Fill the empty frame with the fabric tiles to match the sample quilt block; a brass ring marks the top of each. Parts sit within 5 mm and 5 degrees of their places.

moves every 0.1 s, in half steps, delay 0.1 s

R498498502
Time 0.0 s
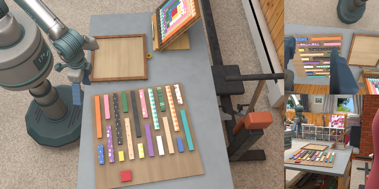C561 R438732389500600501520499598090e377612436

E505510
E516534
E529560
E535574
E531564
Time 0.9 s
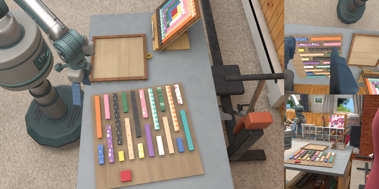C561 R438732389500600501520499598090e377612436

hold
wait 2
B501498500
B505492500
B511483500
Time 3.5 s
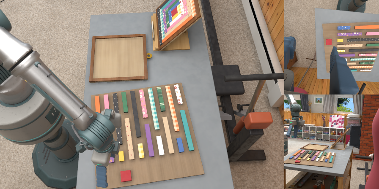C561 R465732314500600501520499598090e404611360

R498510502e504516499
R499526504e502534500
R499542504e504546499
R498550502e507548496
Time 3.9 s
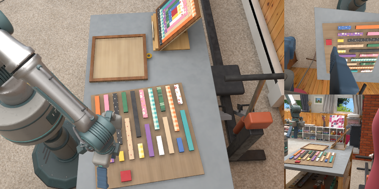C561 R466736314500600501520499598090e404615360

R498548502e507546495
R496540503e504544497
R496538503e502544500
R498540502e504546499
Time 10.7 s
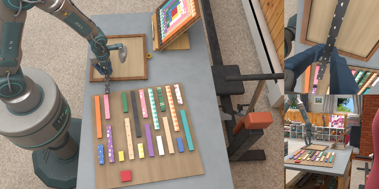C561 R452778437506600499600494506020e405631416

R474500597502502500500
R478502585502504502500
R482504571
R488508550
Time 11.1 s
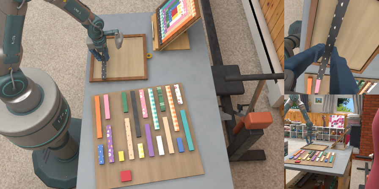C561 R448778457507600499600493503020e403633426

R491514526
R496512510
R498506502
R498498500502500500500
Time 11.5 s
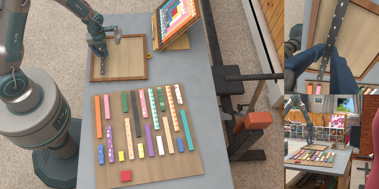C561 R446781464506600499600494503020e404636431

hold
hold
R488502498500502498500
R478506497500504496500
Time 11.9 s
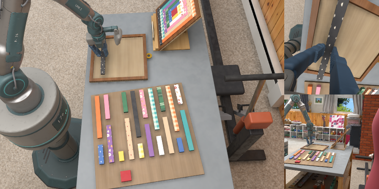C561 R446781464506600500600494503020e404636431

R474516495498502496500
R474524491494500498500
R484522496
R494514498
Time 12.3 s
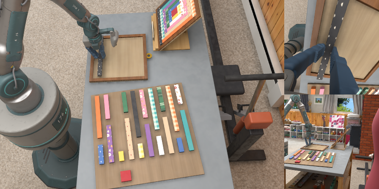C561 R442785464508600498600492501020e403637434

R498506500
R498504500502500500500
R496504500504500500500
R498506500504500500510
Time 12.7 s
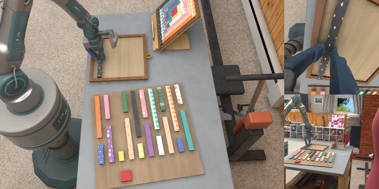C561 R441788464508600498600492501020e404638435

R498504500502500500505
hold
hold
hold
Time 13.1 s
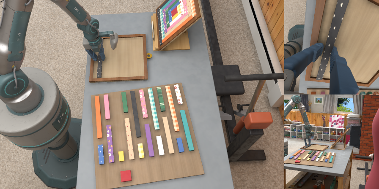C561 R441789464508600500600492501025e405639436

R500492502500498514500
R496488508500498526500
R484490510502498522500
R470494505
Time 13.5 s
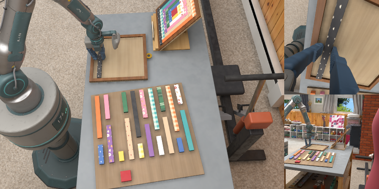C561 R441788465499600499600501502025e407640435

R468496499
R476498497
R486498498
R490498498
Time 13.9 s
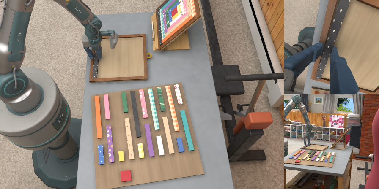C561 R435788465495600500600505502025e406639435

hold
hold
R498496498
R502492498
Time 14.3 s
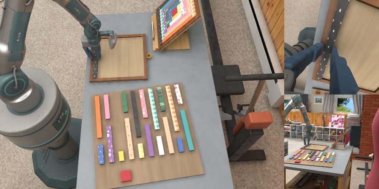C561 R435788465495600500600505502025e405639435

R504476498500498500500
R504460496500494500500
R504454486500482498500
R509458476500466498500
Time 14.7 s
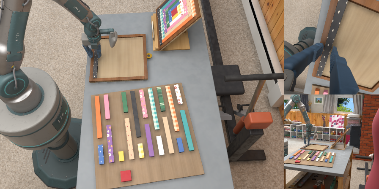C561 R436783465495600500600505504025e403636433

R515462465500452498500
R524466453498442498500
R530472442499434498500
R534478436501428498500
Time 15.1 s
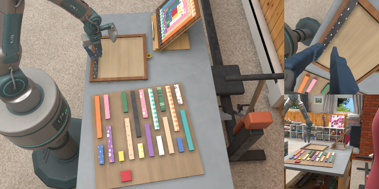C561 R440775458497600499593504537025e400632425

R533484434501426498500
R534488433500428497500
R533492434500428497500
R535494433500428497500
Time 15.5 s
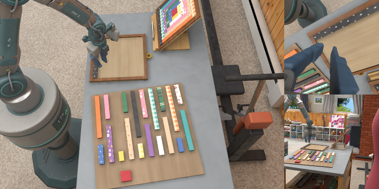C561 R448772443499600499556502583025e401629415

R535494432501428497500
R535496432501426497500
R535496434501426498500
R533498432500428500500
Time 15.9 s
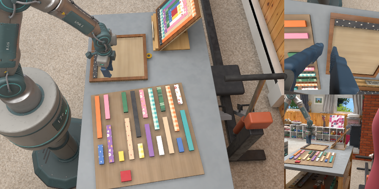C561 R455771430500600501511499599025e403629410

R532498433500428500500
R534498433500426500500
R533498433500426500500
R533498431500428500500
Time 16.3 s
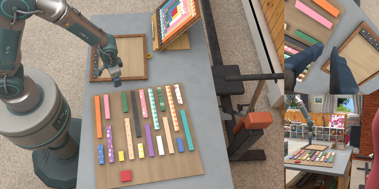C561 R463771416499600503458497591025e408630403

R533498431499428502500
R532498432499428502500
R534498433500426503500
R532496433499428503500
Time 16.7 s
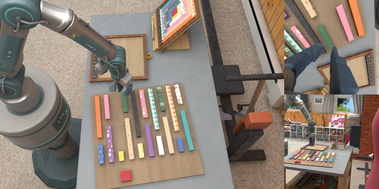C561 R470771402496600503417496556025e413633397

R531498436498432501500
R530498442498436501500
R525502448498446502500
R519504459498458502500
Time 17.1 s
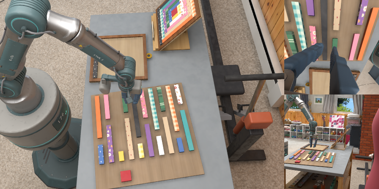C561 R478771388494600501400494508025e418636391

R513510472498476500500
R505514484498490498500
R501510494
hold
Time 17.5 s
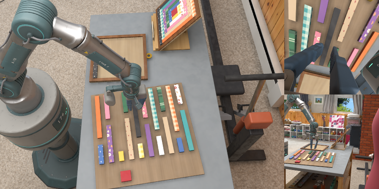C561 R481774382493600499401493487025e421639388

R498498502500500500500
hold
hold
R498516500
R500534498
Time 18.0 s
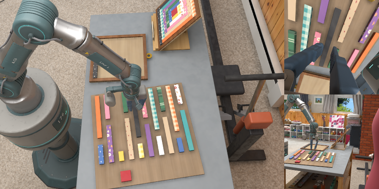C561 R481774382493600499401493487025e422639388

R500544498
R500544500
R498540500
R498534500
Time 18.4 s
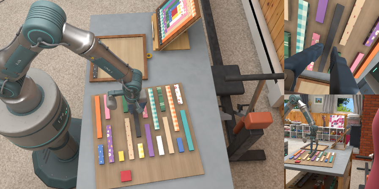C561 R482783381493600499401493487025e427643387

R498522500
R498512500
R498504500
hold
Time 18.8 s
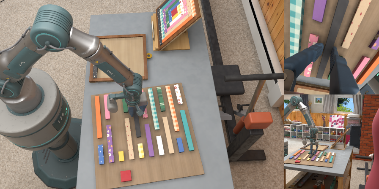C561 R482789381493600499401493487025e431647387

hold
hold
R498498500500500500490
hold
hold
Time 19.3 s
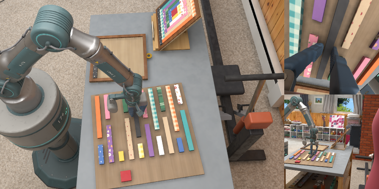C561 R482789381493600499401493487024e431647387

hold
R498488502
R498470502500498500493
R496456516500492500504
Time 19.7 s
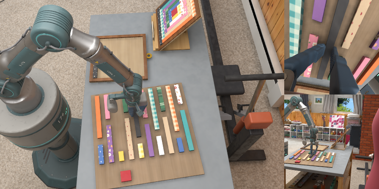C561 R482789382493600499401493487020e431646387

R492454543500482500500
R486464573500472500500
R483478592500464500500
R481488601500458500500
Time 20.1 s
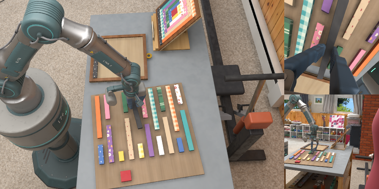C561 R480780390493600498404493475019e425641392

R481494602500458500500
R483498602502458501500
R481498601503458499500
R481498602503458499500
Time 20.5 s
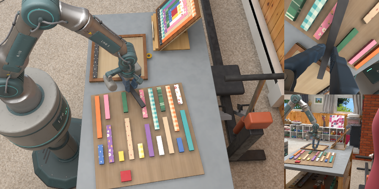C561 R477779412494600495416493446019e422640405

R482496602503458500500
R482498603501458501500
R481498603503458500500
R480498600503458500500
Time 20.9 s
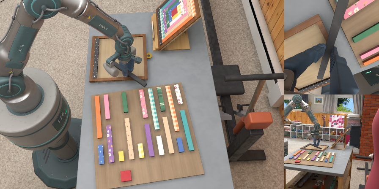C561 R473779434496600494437493423019e420640416

R481498600502458499500
R482498602502458499500
R482496603502458499500
R481496599503458501500
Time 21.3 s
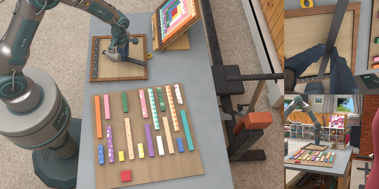C561 R469779456498600493464493407019e417643428

R483498594502460501500
R484500585502466500500
R487504572502472500500
R489508549502480500500
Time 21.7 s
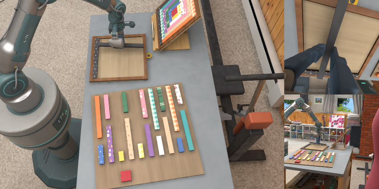C561 R466780477500600493493493400019e415647439

R494514526
R498510508
R498504500
hold
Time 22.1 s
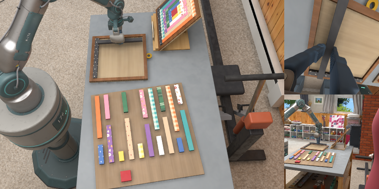C561 R465782484500600494502494400019e415650443

hold
hold
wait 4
R500506512504500500500
R501516526510502500500
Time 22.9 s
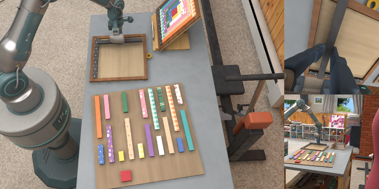C561 R465783484500600494502494400019e415650443

R500518520
R498512506
R494506498
R494504498
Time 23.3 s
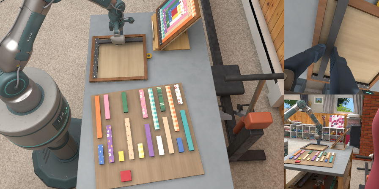C561 R466787488500600498501498400019e417652445

R496506498
R498510498500500500510
R498506498500500500506
R498500498
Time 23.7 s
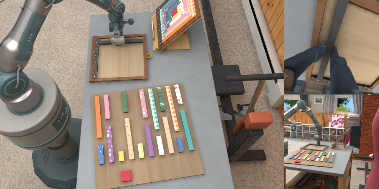C561 R465789488500600498501498400020e417653445

hold
R498496498502498500500
R498492498508498500500
R498488500514498498500
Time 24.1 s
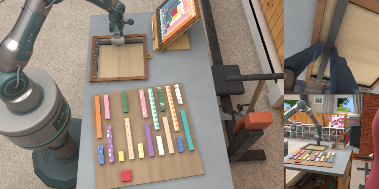C561 R465789488499600499502499400025e418653445

R498490512510498498500
R497494524
R497498528
R497498520
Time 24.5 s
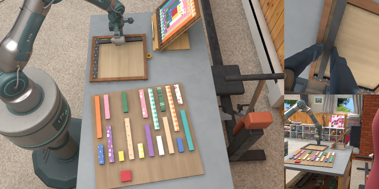C561 R465788491500600505503505400025e417652444

R498496510
R498496504
R498496502
hold
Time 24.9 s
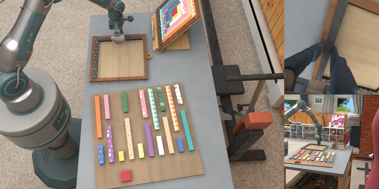C561 R465787493500600505503505400025e417653446

hold
R498496496
R498492492
R498474490
R500456488500502500500
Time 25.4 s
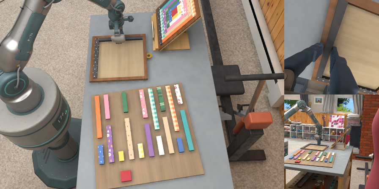C561 R465787493500600505503505400025e417653445

R513442470500514500500
R527438449498526500500
R541448426498532500500
R548464413498536500500
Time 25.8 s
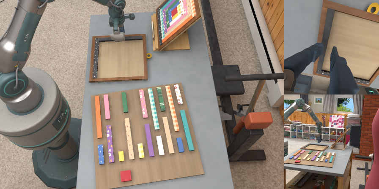C561 R468776487501600504493504400025e414647439

R550480405496538501500
R552488404496538501500
R552492404496538501500
R552494403496536501500
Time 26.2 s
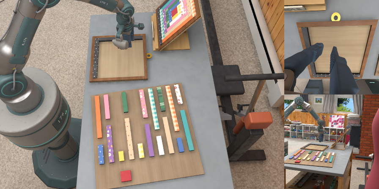C561 R479771468501600503466503406025e418643429

R551496403496536502500
R551498403496538500500
R551498403496538500500
R552498404497538502500
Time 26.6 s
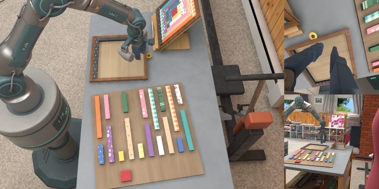C561 R491771447500600500441500419025e424644419

R553498404497538503500
R553498405496536501500
R551496404497536500500
R551496403497538500500
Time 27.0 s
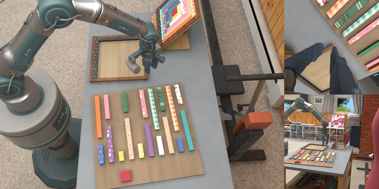C561 R503771427497600499421497439025e431648410

R551496404496538502500
R552498405498536503500
R550498406499536502500
R547498411497534501500
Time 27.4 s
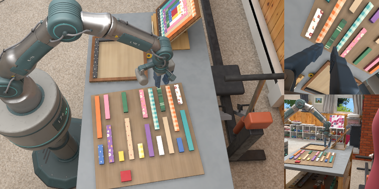C561 R514771406495600499407495463025e438654400

R539500424497528501500
R532504440498522500500
R520510461500512500500
R507514481500504500500
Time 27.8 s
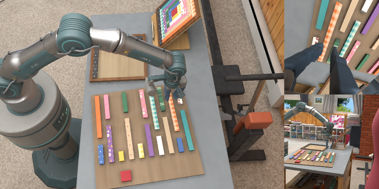C561 R524772390493600499402493484025e444661392

R501510494
R498500498498500498500
hold
R498498500
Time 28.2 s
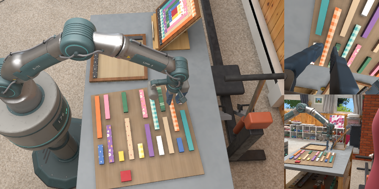C561 R525774387493600499401493486025e445664391

hold
hold
R498514498
R499534496
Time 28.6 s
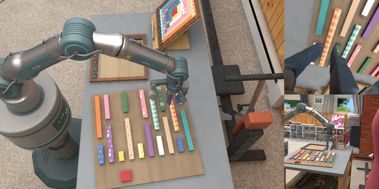C561 R525774387493600499401493486025e445664391

R499548496
R501548496
R498542498
R498532500
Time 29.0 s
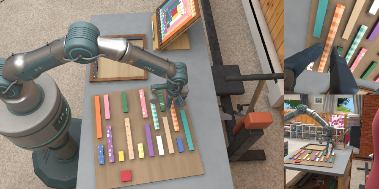C561 R525783387493600499401493486025e448668390

R498522500
R498514500
hold
hold
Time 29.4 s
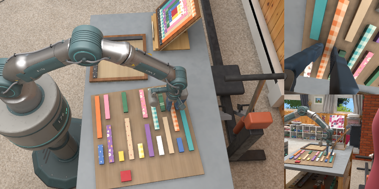C561 R525789387493600499401493486025e450672390

hold
R498498500500502500489
hold
hold
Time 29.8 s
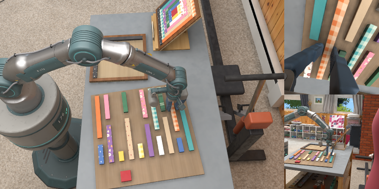C561 R525790387493600499401493487022e450672390

hold
R496486499
R496466499500498500493
R488452516500500500504
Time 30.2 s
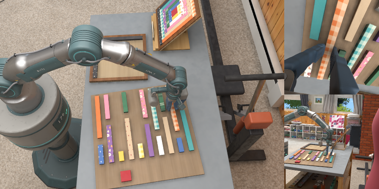C561 R525788387493600499401493487020e450671390

R471452546
R455464574500502500500
R447478590500504500500
R445490594502504500500
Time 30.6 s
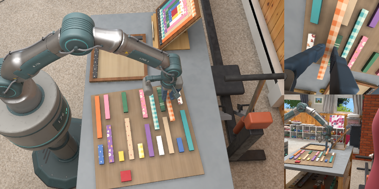C561 R519780398494600499401494488020e445662395

R444496594502504500500
R443498594502504500500
R442496594502504500500
R442496595502504500500
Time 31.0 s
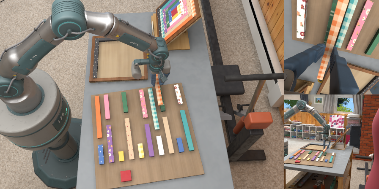C561 R507779419494600499401494491020e438655406

R443496593502504500500
R444498594502504502500
R443496594502504502500
R444498592502504500500
